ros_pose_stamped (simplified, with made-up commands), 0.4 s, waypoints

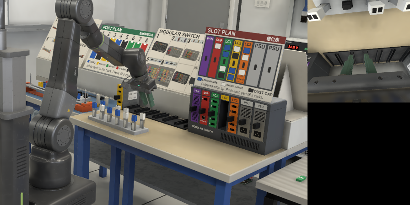R 575 -85 93, 43 -10 -90, 22 98 -1, 28. Base. Camera -1108 -1046 574, 85 47 -24, 50 -86 7
pose: {position: {x: 0.5746, y: -0.0854, z: 0.0927}, orientation: {x: 0.106, y: 0.968, z: -0.028, w: 0.226}}
gripper: {position: 0.0279}
base: {forward: 0.0000, left: 0.0000, turn_left: 0.000}

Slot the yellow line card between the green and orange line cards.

pose: {position: {x: 0.6125, y: 0.0633, z: 0.0958}, orientation: {x: 0.105, y: 0.968, z: -0.025, w: 0.226}}
base: {forward: 0.0001, left: 0.0000, turn_left: 0.000}
